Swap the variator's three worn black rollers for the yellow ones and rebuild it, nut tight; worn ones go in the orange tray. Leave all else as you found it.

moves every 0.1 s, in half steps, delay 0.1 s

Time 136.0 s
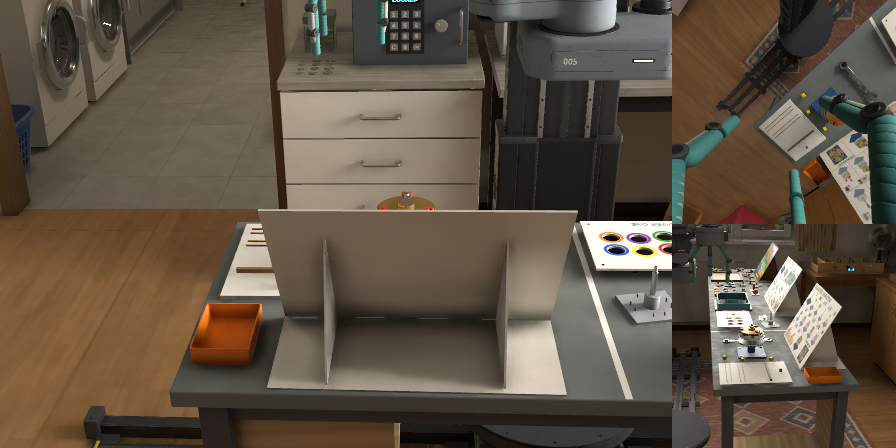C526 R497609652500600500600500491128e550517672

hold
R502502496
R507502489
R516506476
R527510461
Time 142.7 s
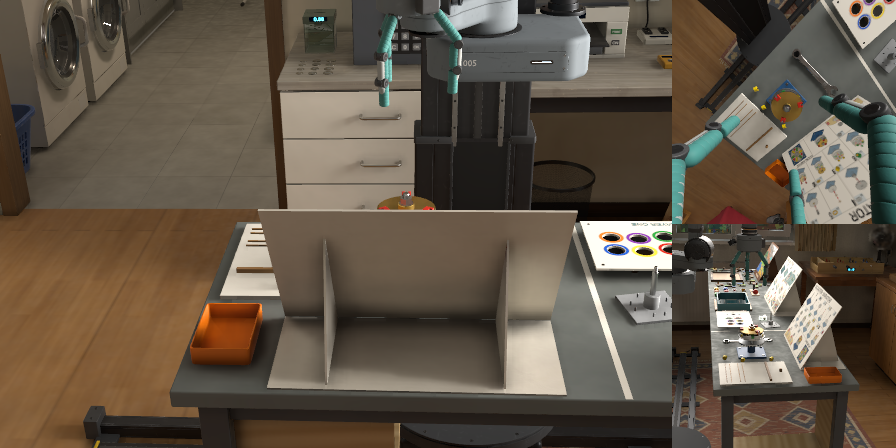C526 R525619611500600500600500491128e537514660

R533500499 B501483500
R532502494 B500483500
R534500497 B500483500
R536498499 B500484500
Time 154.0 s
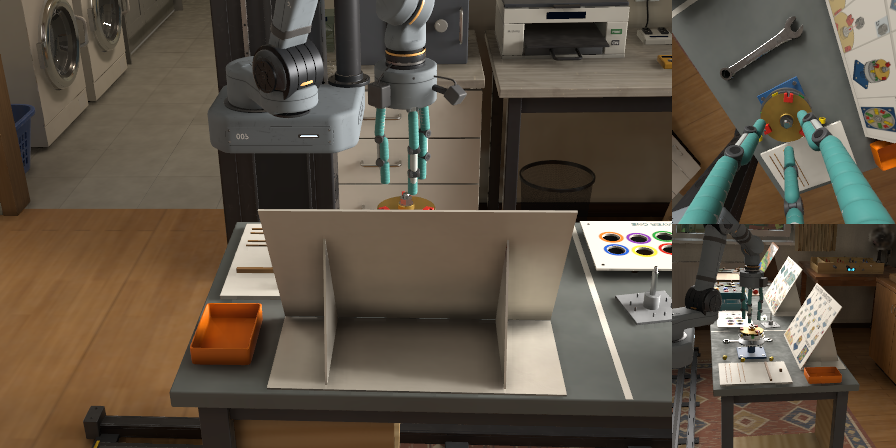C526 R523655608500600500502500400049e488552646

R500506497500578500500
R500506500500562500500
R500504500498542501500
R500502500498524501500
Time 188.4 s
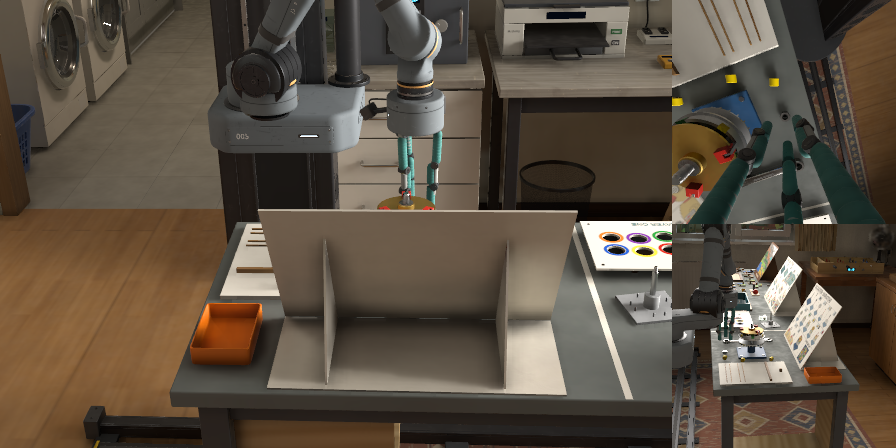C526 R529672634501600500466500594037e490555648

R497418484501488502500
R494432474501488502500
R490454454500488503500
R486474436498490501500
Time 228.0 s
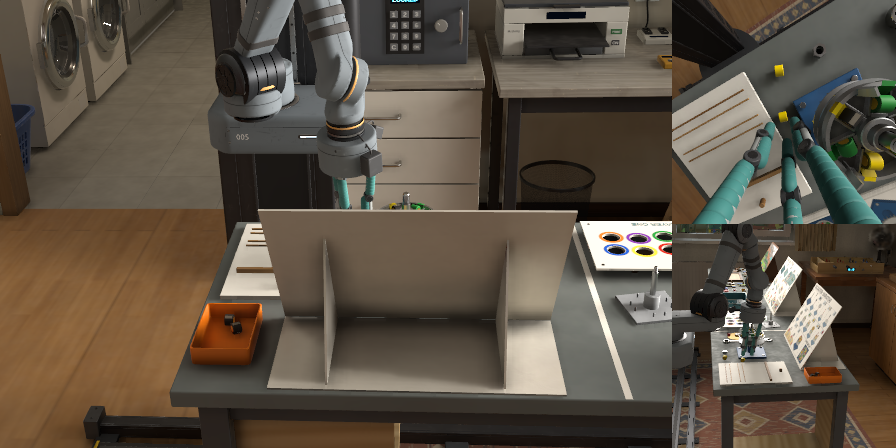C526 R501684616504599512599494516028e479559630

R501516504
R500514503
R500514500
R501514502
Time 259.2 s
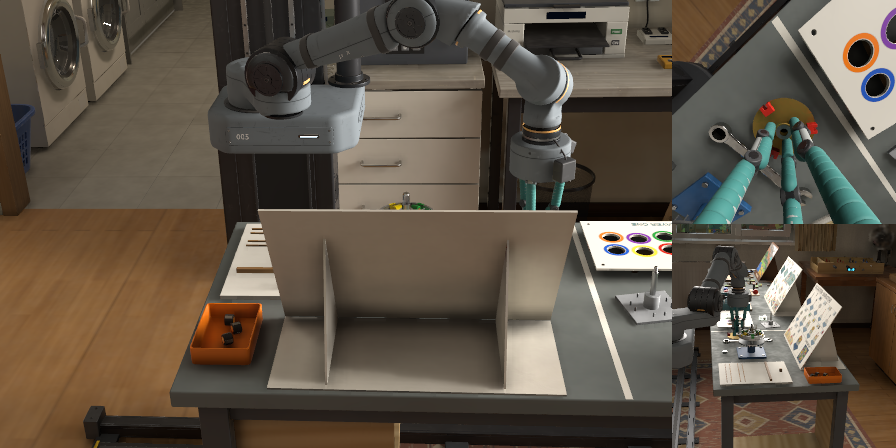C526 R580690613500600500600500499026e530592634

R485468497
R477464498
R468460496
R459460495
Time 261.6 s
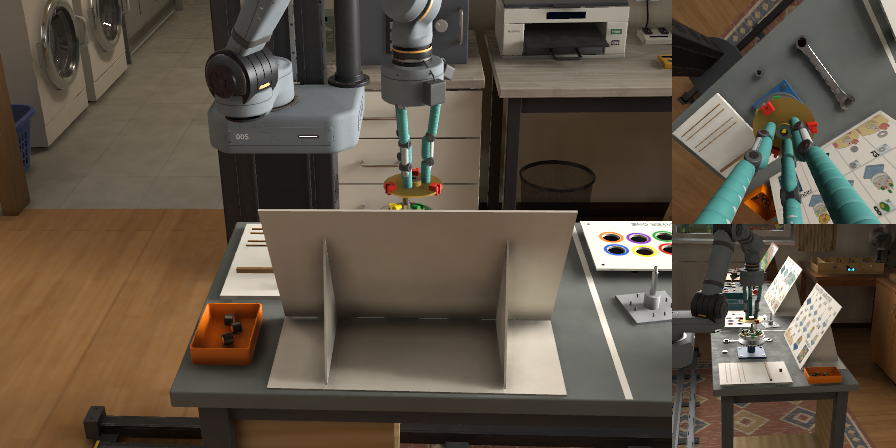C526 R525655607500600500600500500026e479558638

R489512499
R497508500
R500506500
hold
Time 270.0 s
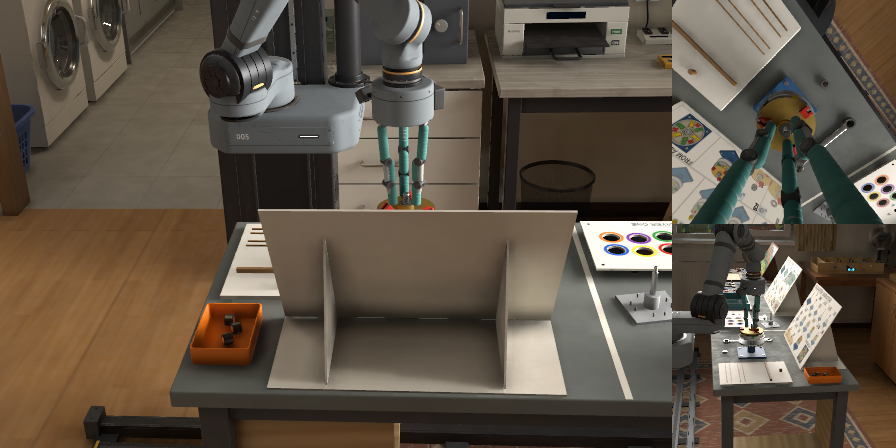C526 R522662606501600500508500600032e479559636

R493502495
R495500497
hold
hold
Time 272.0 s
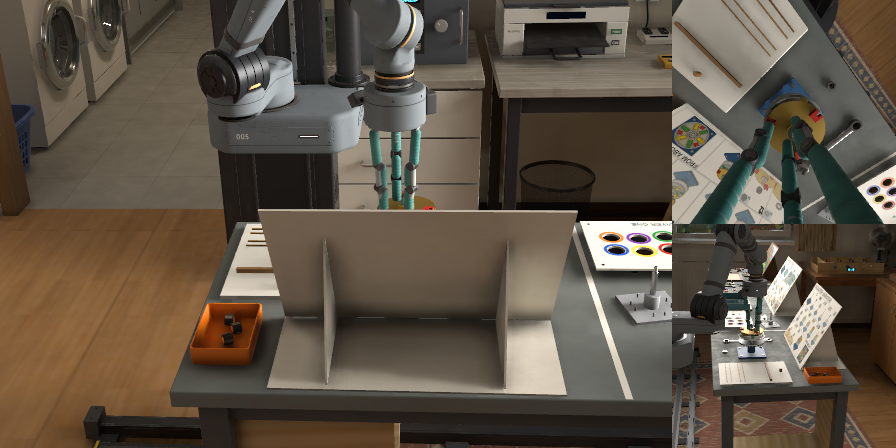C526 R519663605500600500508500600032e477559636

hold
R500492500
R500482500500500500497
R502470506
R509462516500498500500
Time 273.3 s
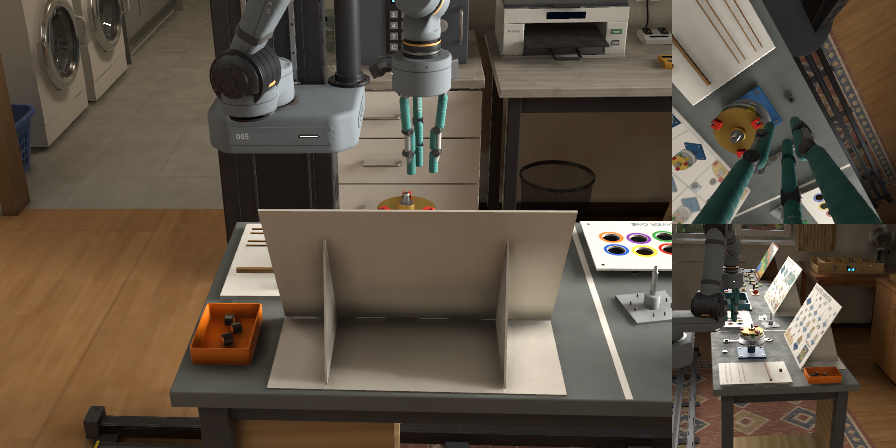C526 R533660630499600499486500599029e484557647

R510576518502482499500
R505576512502486499500
R504566507502488499500
R505552506499492498500
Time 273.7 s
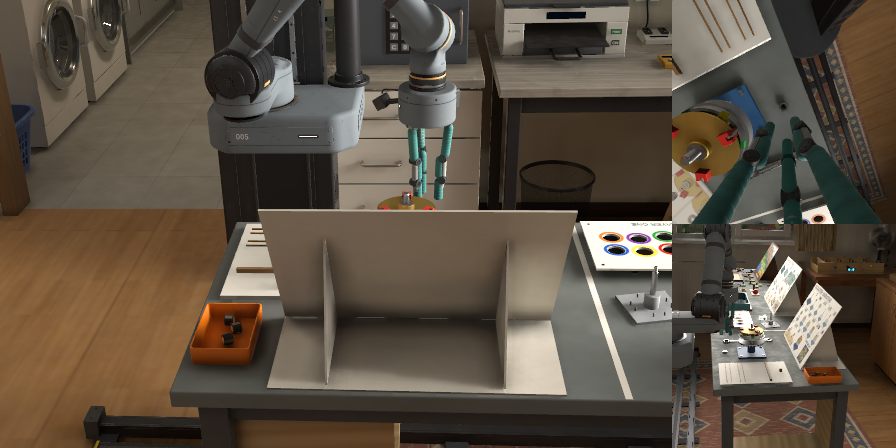C526 R534676633499600500474500597029e492563645

R501536504499496498500
R500522500
R500510497
hold
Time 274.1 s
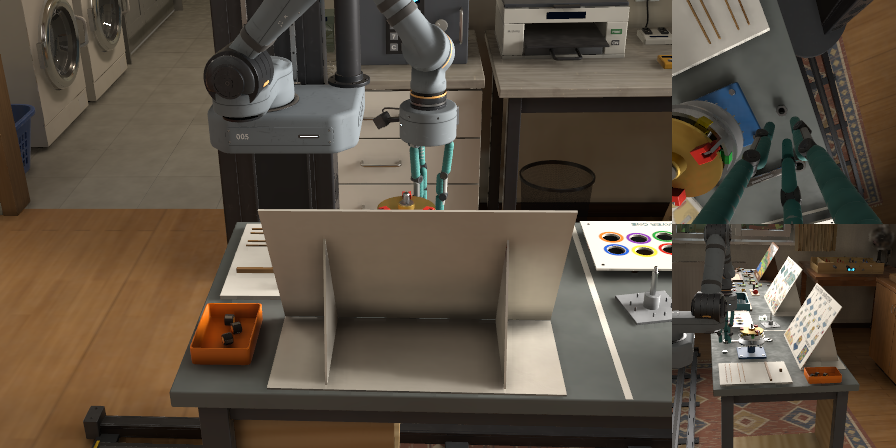C526 R535682633500600500473500596029e494566645

hold
hold
R500500500
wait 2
R497504503500502500500
R494508502500504500500
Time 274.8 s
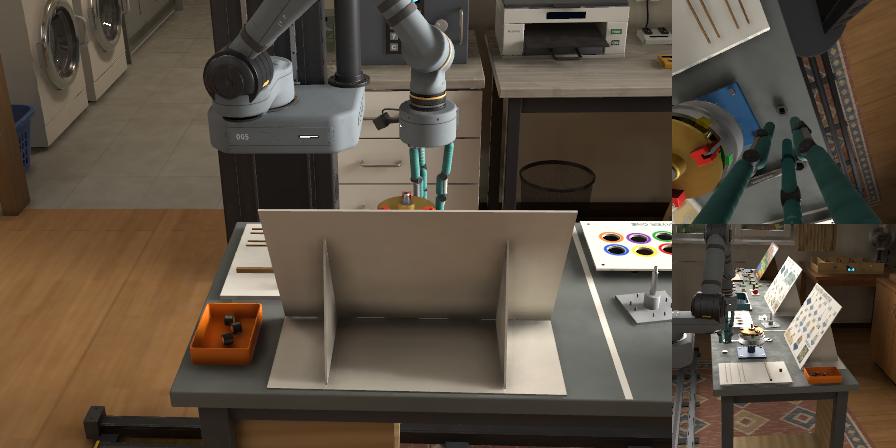C526 R535682633500600500473500596029e494566645

R487516503500508500500
R481524505500512500500
R481528505500512500500
R483528504500512500500
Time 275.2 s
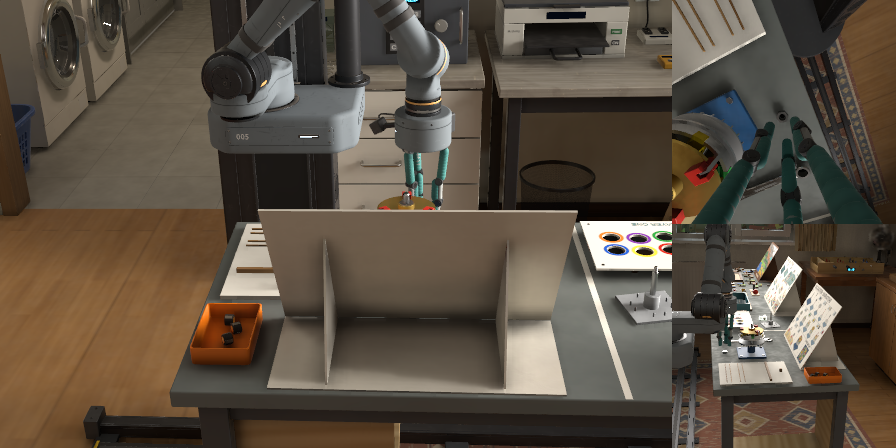C526 R532685634500600500478500598029e494567645

R490524503
R496522501
R500516500
R500512500
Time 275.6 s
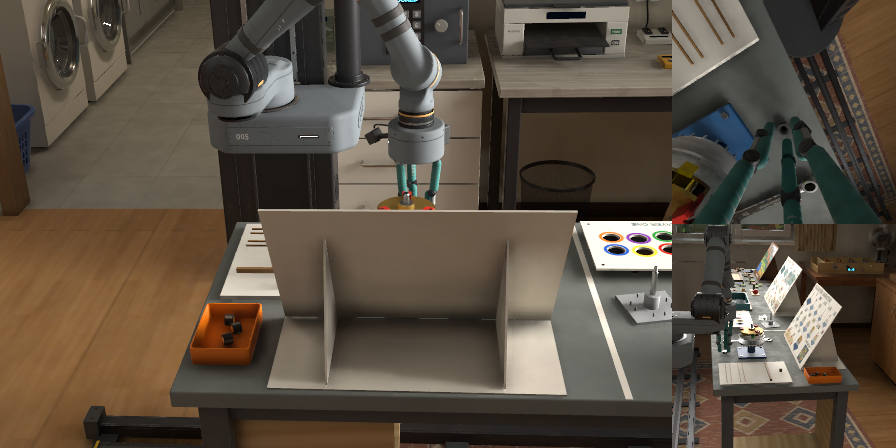C526 R530691635500600499483500599029e496570644

R500506500
R500502500
hold
hold
R500500500502500499485
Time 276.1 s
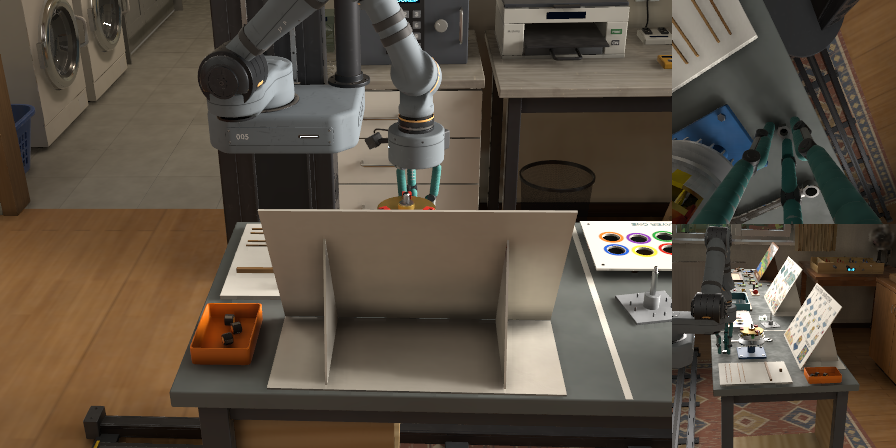C526 R530693635500600500483500599029e497570644

hold
hold
hold
hold
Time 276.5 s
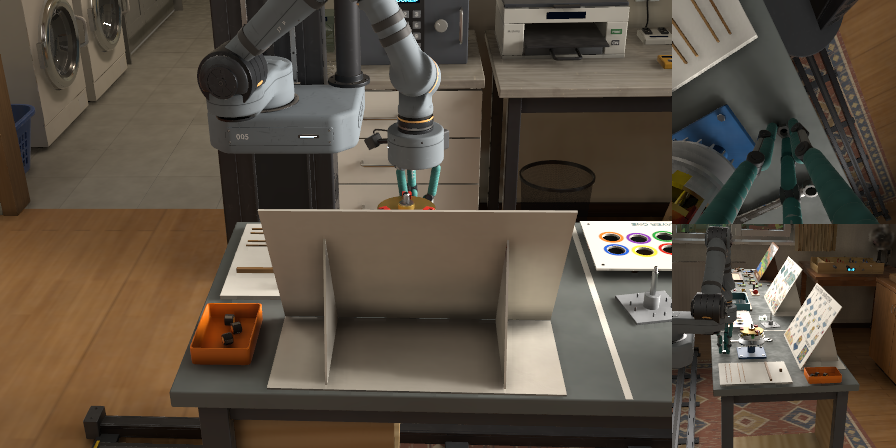C526 R530693635500600500484500599019e496570644

hold
R500500500500500500496
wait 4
R500490500
R500480500
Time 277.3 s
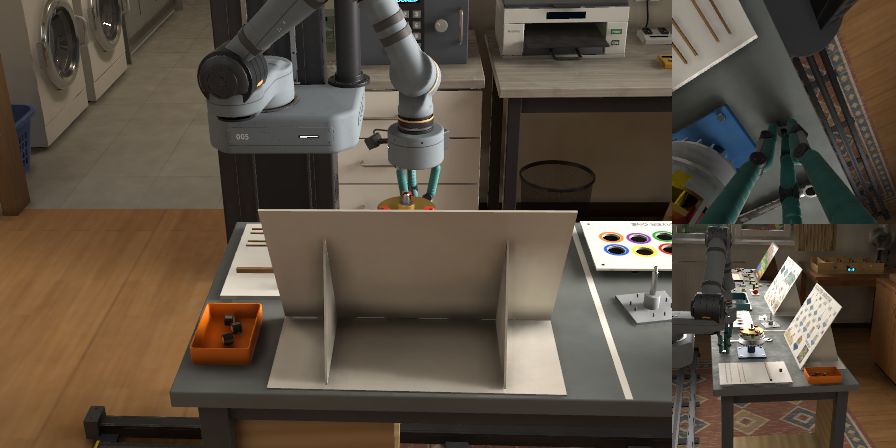C526 R530692635500600500484500599018e496570644

R500464500498492501500
R499448498498480501500
R499432496500462500500
R498422494501446502500
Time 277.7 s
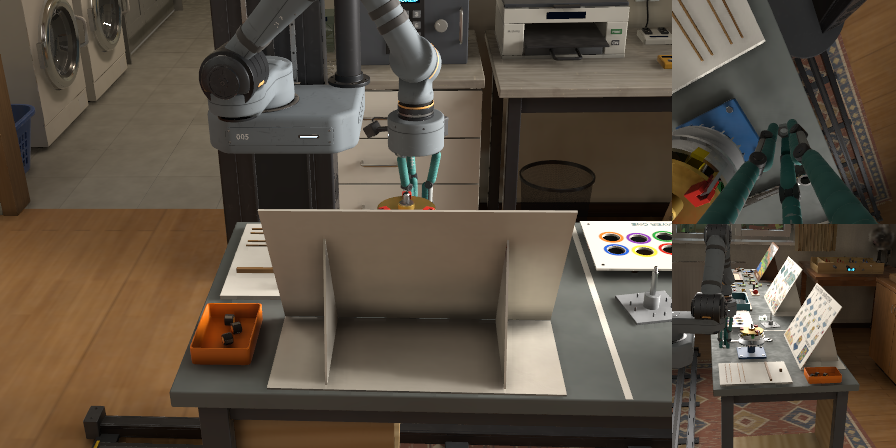C526 R530683635501600499473501596018e490563646

R498412491500430503500
R497406487500418503500
R496416480500418503500
R493430467498422501500
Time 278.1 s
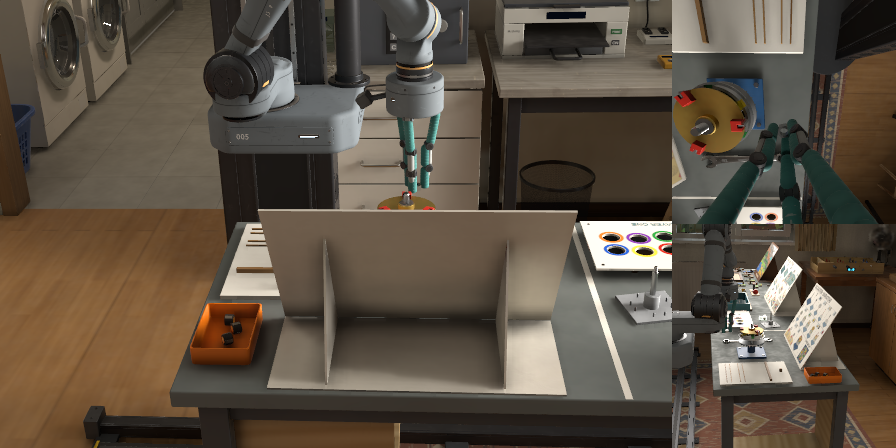C526 R529663632501600500426500568018e480556648

R489454447500424500500
R483476428501424502500
R481492419498430501500
R484500425498440501500
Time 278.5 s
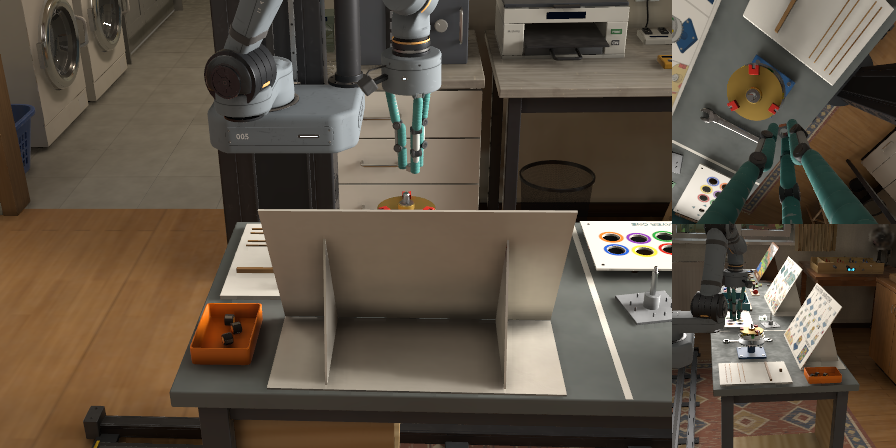C526 R526654620500600501401500517018e478556643

R487502438497454500500
R490504451497468500500
R494510471497480500500
R499514490500490500500
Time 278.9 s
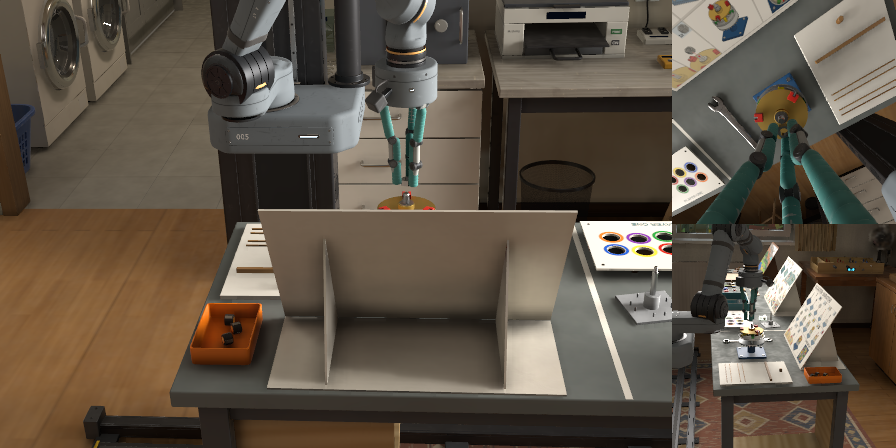C526 R523655607500600500401500486018e478558638

R500510500500496500500
hold
hold
hold
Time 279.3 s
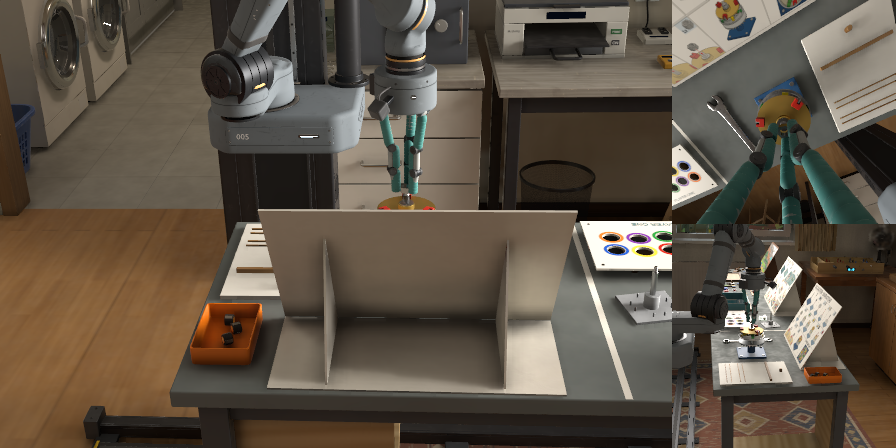C526 R523657607500600500402500483018e479559637

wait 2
R501502502
R501504502
R500508500
R500510500
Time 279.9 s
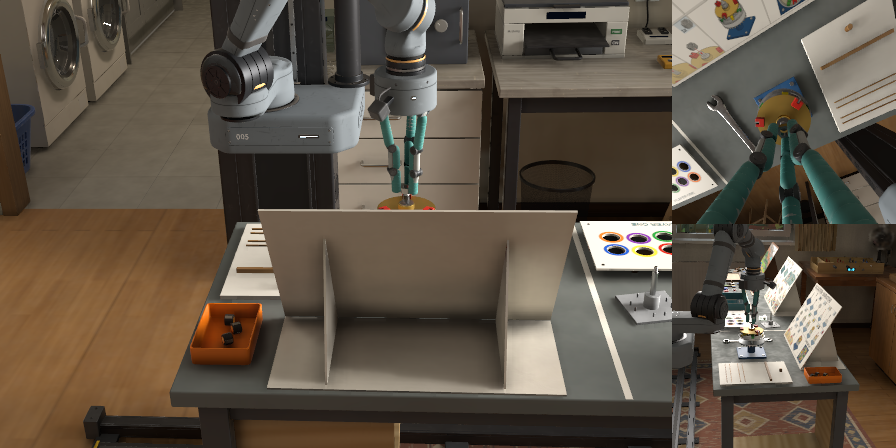C526 R523658607500600500402500483018e479559637

R500510500
R500508500
R500508500
R500510500
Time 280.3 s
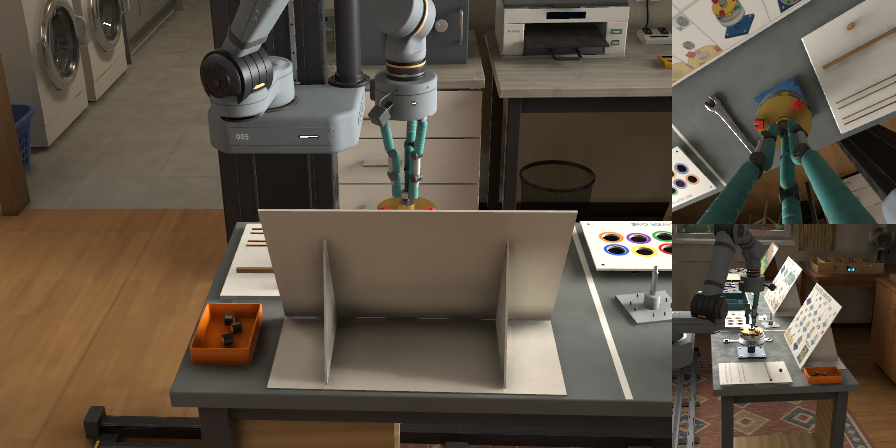C526 R523660607500600500402500483018e479559637

R500510500
R500508500
hold
R500500500
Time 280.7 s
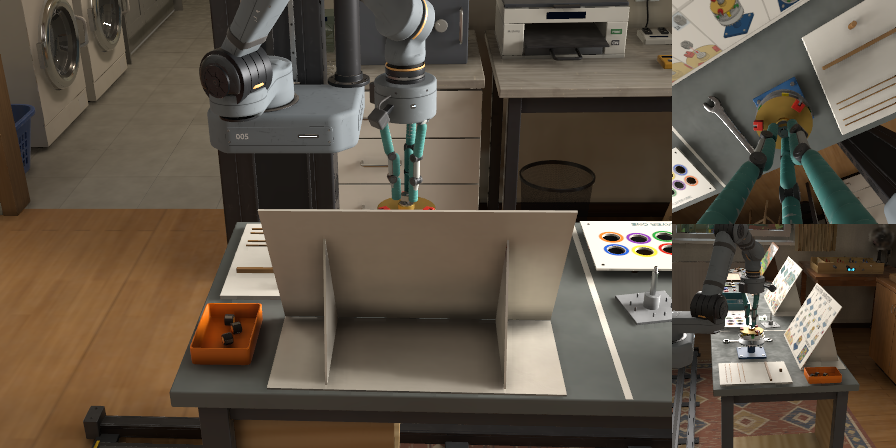C526 R523661607500600500401500483018e480560637

hold
hold
hold
hold
R500500500500526500500
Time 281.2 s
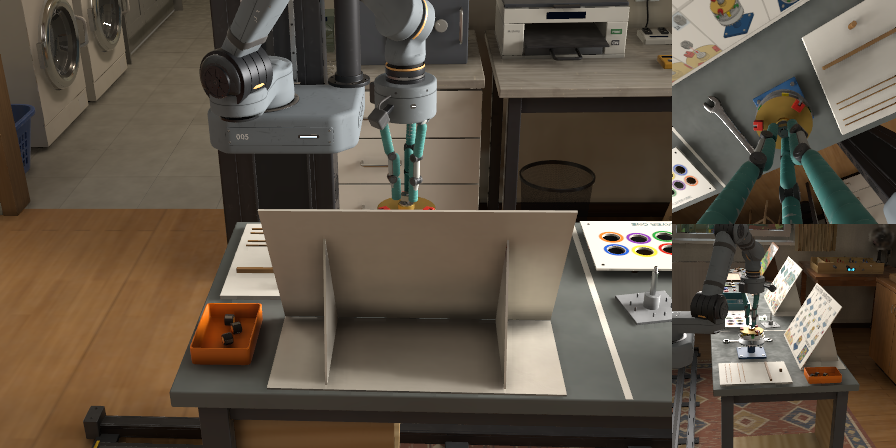C526 R523661607500600500402500483018e480560637

R500500500500556500500
R500500500500582500500
R500500500500600500500
R500500500501608502500
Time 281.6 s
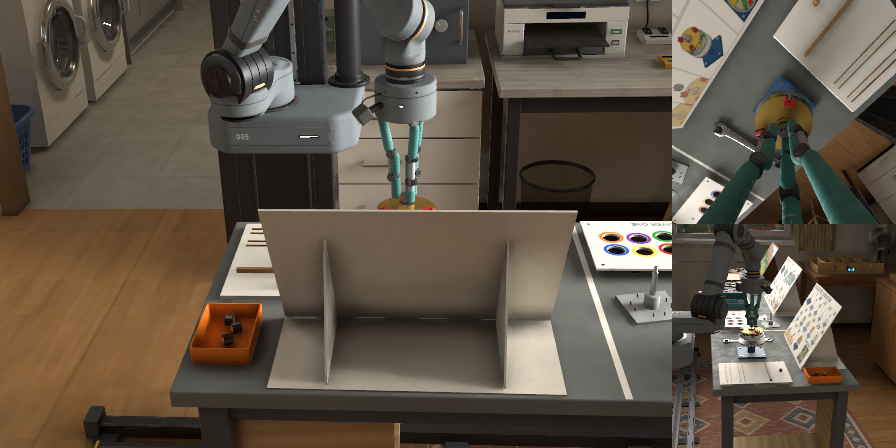C526 R523661607500600500408500540018e480559637

R500502500501610502500
R500502500500610500500
R500502500500612500500
R500502500500612500500
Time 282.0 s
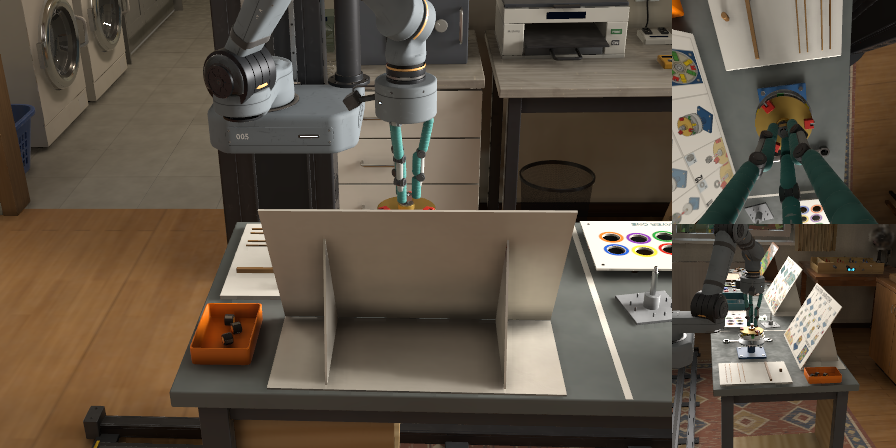C526 R523661607500600500458500591018e480559637

R500502500500612500500
R500502500502612499500
R500502500502610499500
R500502500500610500500
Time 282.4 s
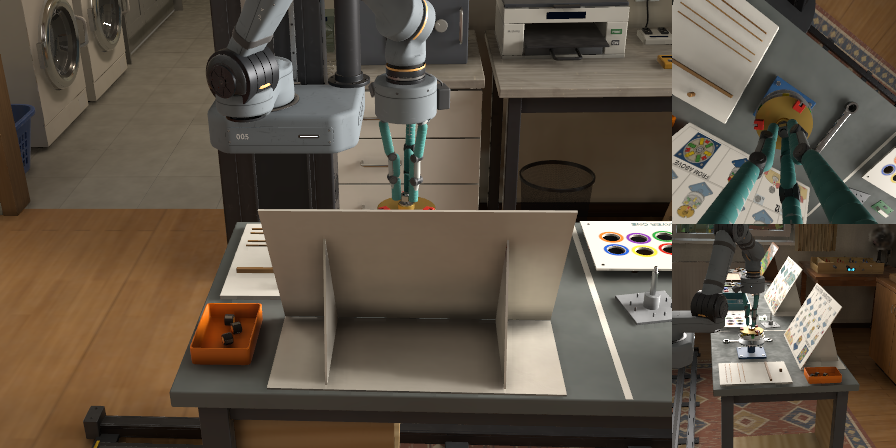C526 R523661607500600500550500586018e481558637

R500502500500612500500
R500502500500612500500
R500502500500612500500
R500502500500610500500
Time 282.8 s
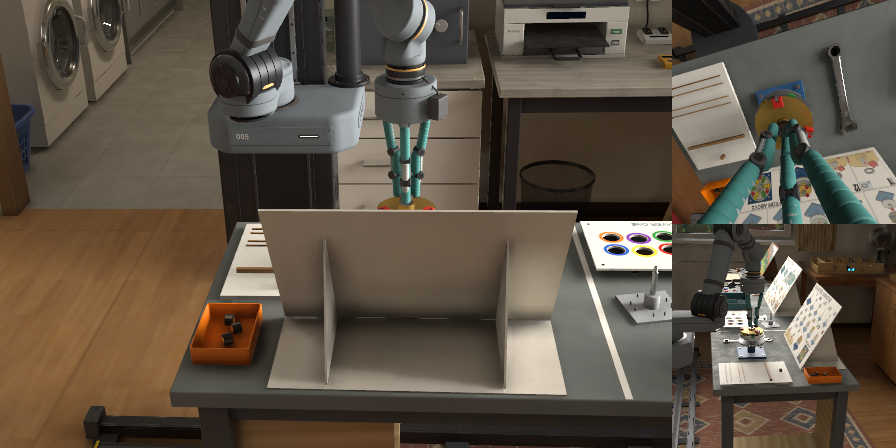C526 R523661607500600500596500530018e481558637

R500502500500610500500e499504498
R500502500500612500500
R500502500502612499500
R500502500500612500500
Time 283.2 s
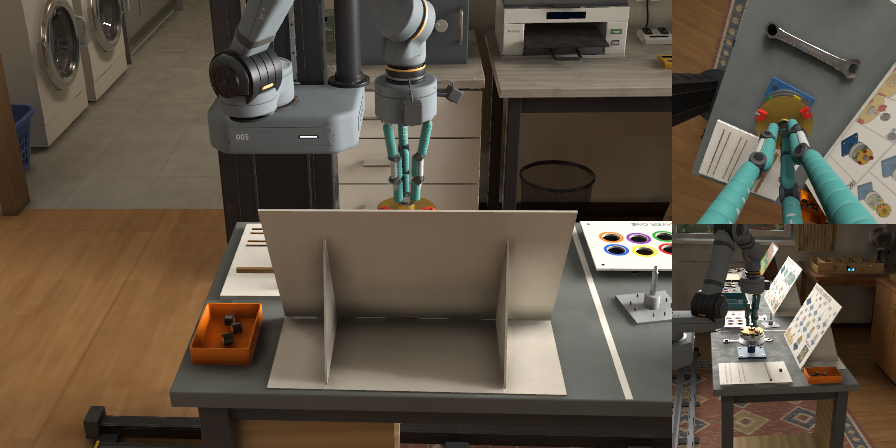C526 R523661607500600500579500439018e481558637

R500502500500610500500
R500502500500610500500
R502502499501612502500
R502502499501612502500
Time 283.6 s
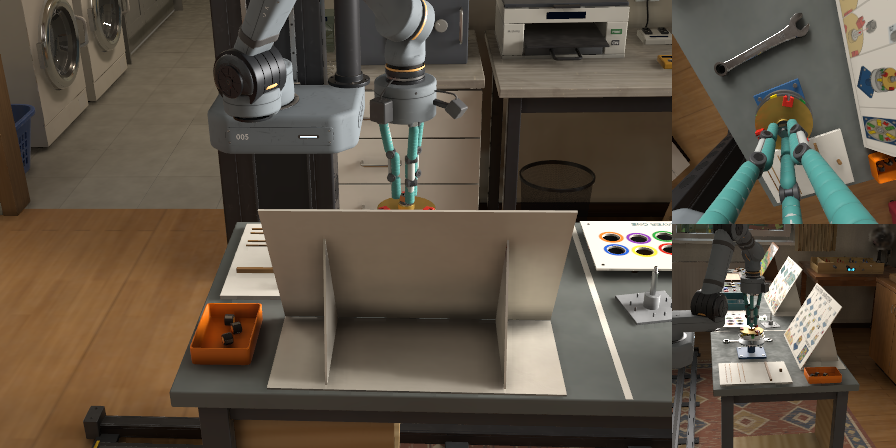C526 R523661607500600500518500402018e482557637

R500502500500608500500
R500502500500590500500
R500502500500568500510
R500502500500538500509
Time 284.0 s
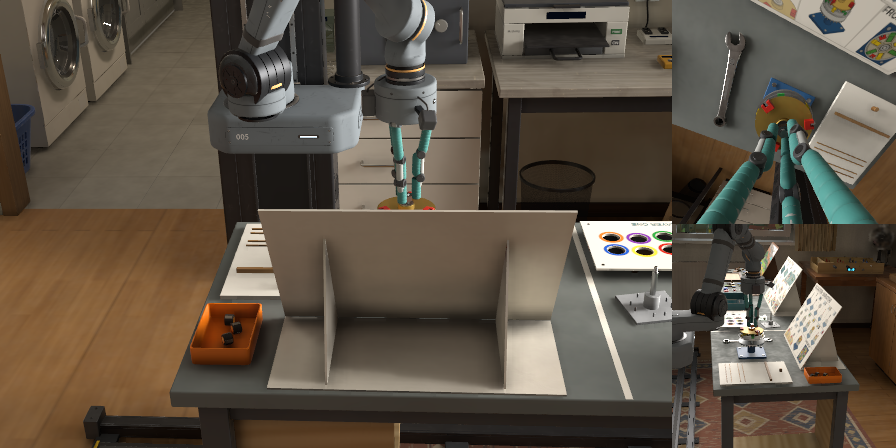C526 R523661607500600500447500415018e483557638

hold
hold
hold
hold
R502500499500474500500
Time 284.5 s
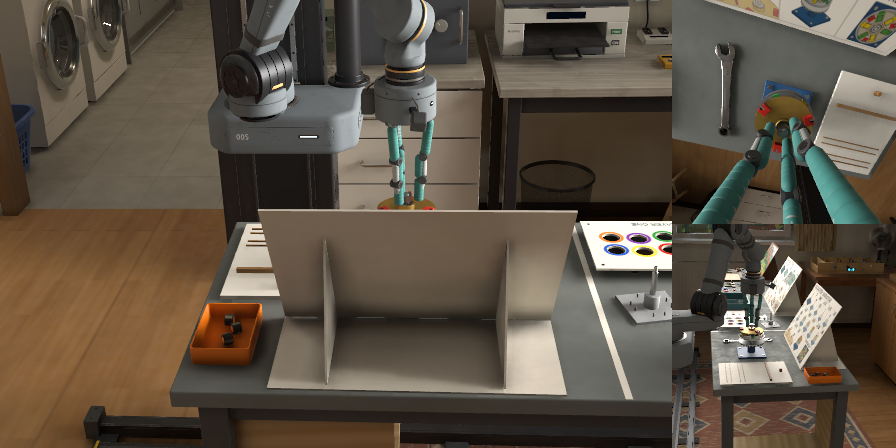C526 R523661607500600500438500421027e483557638

R500500500500444500500
R500500500500416500500
R500500500500396500500
R500500500500388500500
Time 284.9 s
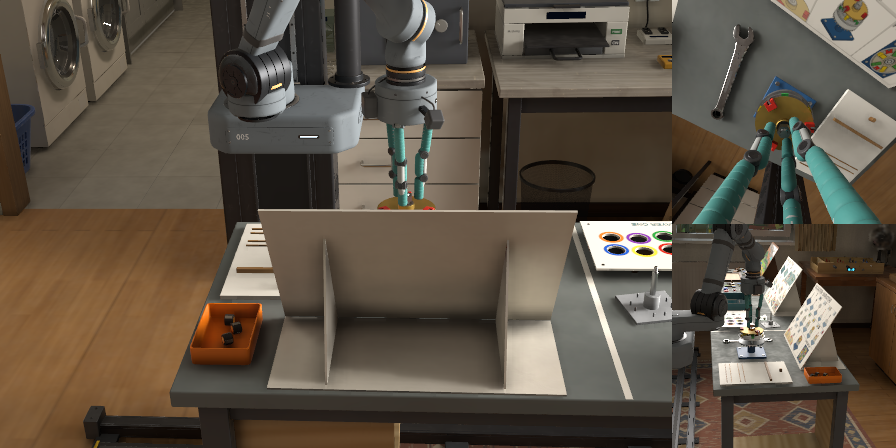C526 R523661607500600500483500402027e483557637

R500500500499386498500
R500500500499388498500
R500500500500388500500
R500500500500386500500
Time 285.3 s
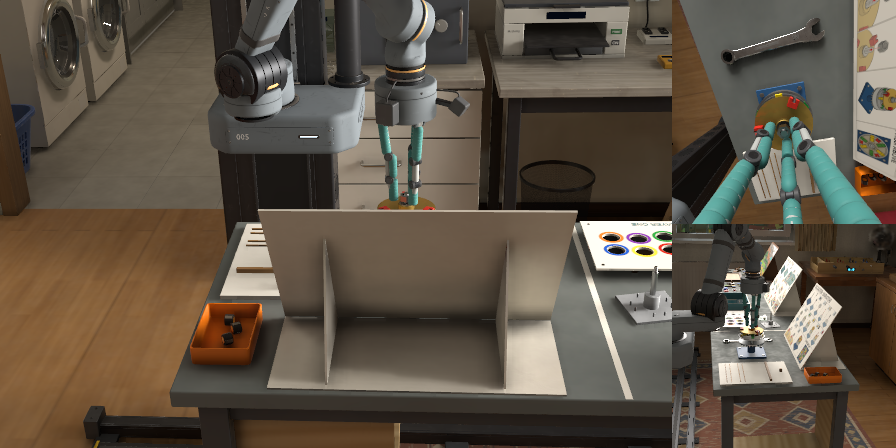C526 R523661607500600500563500423027e482557637

R500500500500386500500
R500500500500388500500
R500500500500388500500
R500500500500388500500
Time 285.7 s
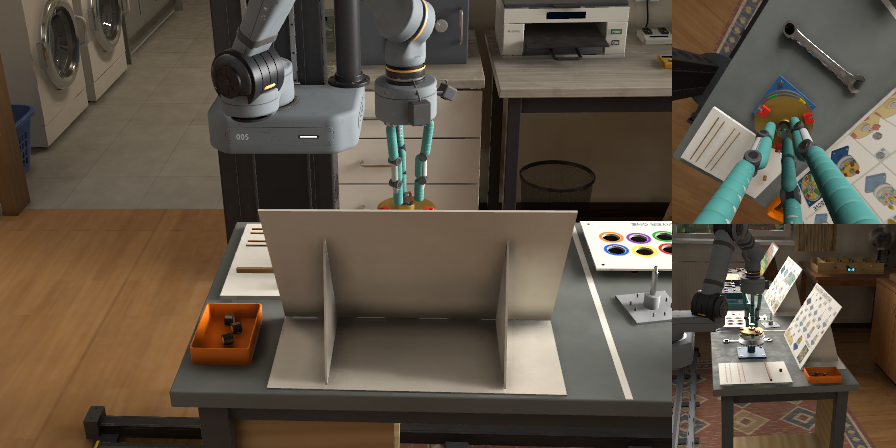C526 R523661607500600500600500498027e481558637

R500500500500386500500
R500500500500386500500
R500500500500388500500
R500500500500386500500
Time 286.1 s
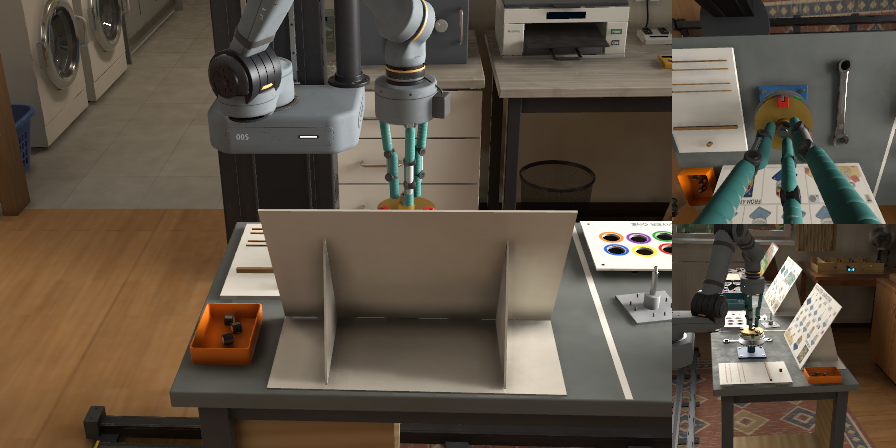C526 R523661607500600500566500575027e481558637

R500498500500386500500
R500498500500386500500
R500500500500386500500
R500502500500386500500
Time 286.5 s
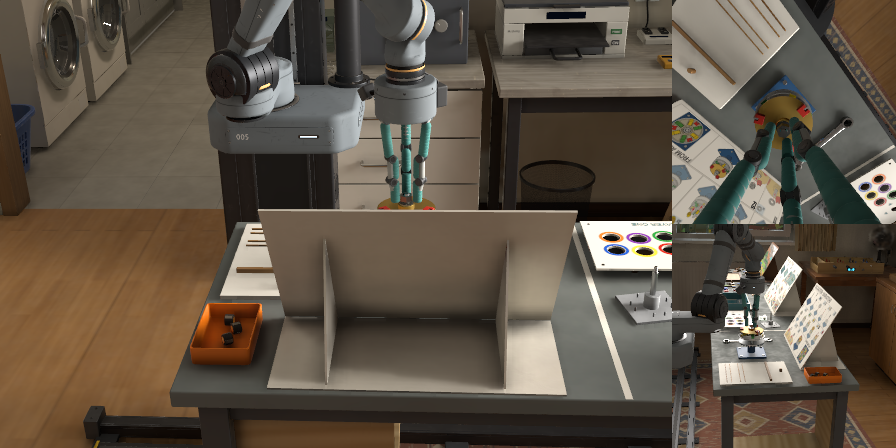C526 R523661607500600500485500599027e480559637

R500500500500388500500
R500500500498386501500
R500500500498390501500
R500500500500408500500
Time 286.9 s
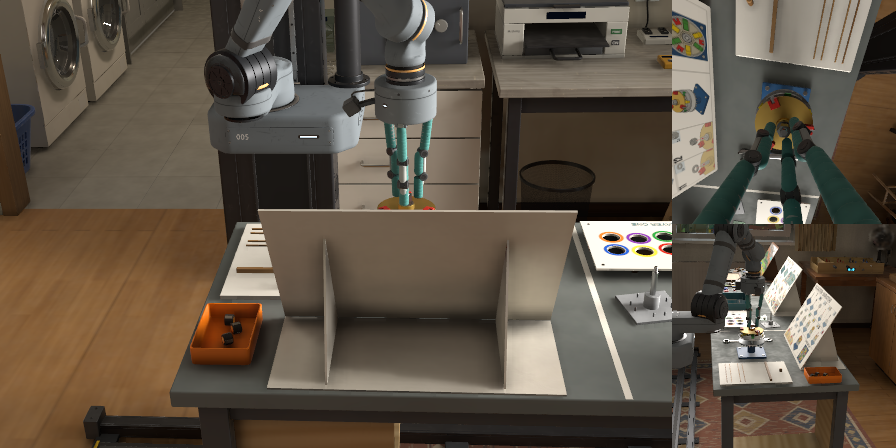C526 R523661607500600500422500562027e480559637

R500500500500432500488
R500500500500464500500
R500500500500488500500
hold
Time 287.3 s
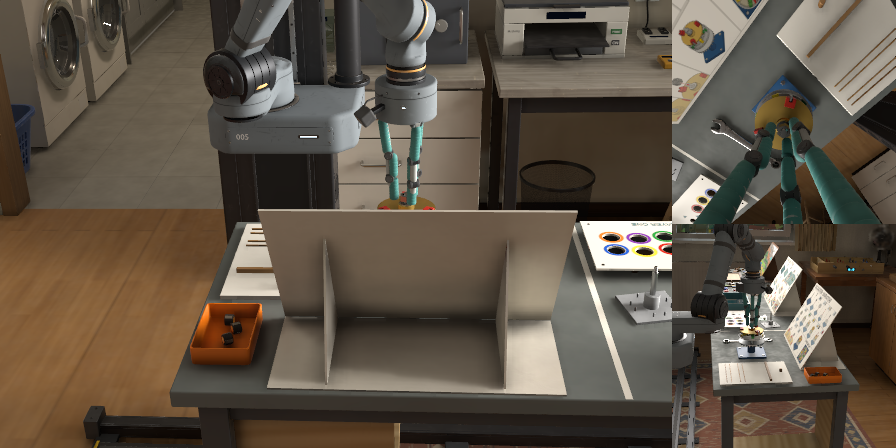C526 R523661607500600500401500514020e480559637

hold
hold
R500500500500500500496
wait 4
R500500500500526500500
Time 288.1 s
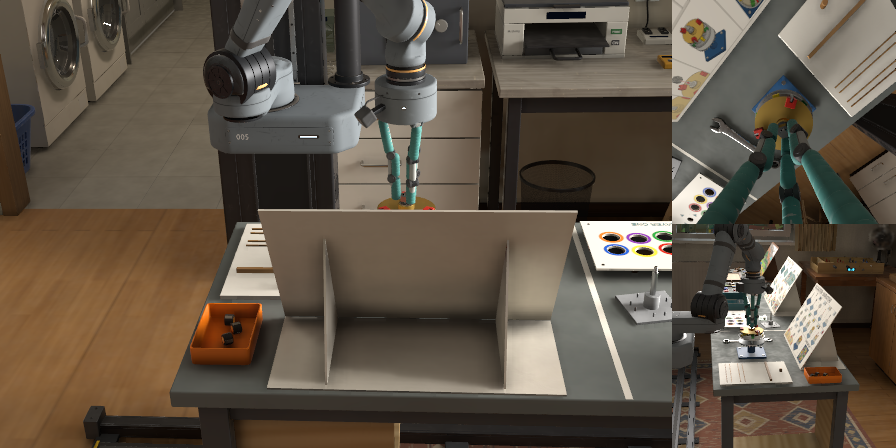C526 R523661607500600500401500514018e480559637

R500500500500556500500
R500500500500584500500
R500500500500604500500
R500500500500610500500
